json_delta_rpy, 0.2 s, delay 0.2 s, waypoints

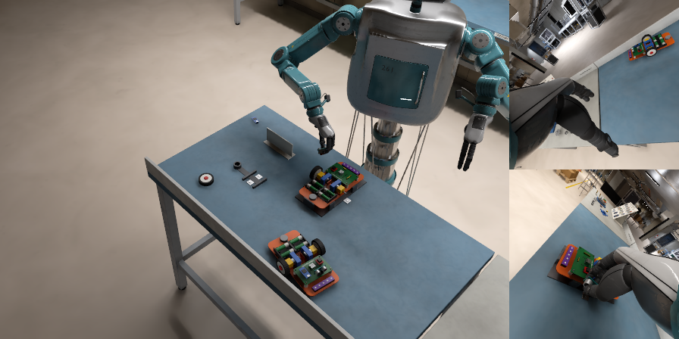R 368 -189 116, 3 3 -100, 64 77 4, 7, tips 15 36 124, 23 58 125, 5 58 126. L 467 280 327, 0 0 -100, -100 0 0, 96, tips 15 12 123, 21 -106 124, 4 -106 125. Base. Camera 1804 127 1389, -66 -28 -69, -39 92 0

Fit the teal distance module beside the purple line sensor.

{"right": {"position": {"x": 2.2, "y": 26.6, "z": -2.1}, "rotation": {"roll": 0.4, "pitch": -0.3, "yaw": -18.2}, "grip": 0.00, "thumb": {"thumb_x": 2.0, "thumb_y": 25.0, "thumb_z": -11.0}, "index": {"index_x": -2.0, "index_y": -14.0, "index_z": -6.0}, "middle": {"middle_x": 0.9, "middle_y": -12.7, "middle_z": -5.9}}, "left": {"position": {"x": -0.2, "y": -0.4, "z": 0.3}}, "base": {"forward": 0.1, "left": -0.1, "turn_left": 0.0}}
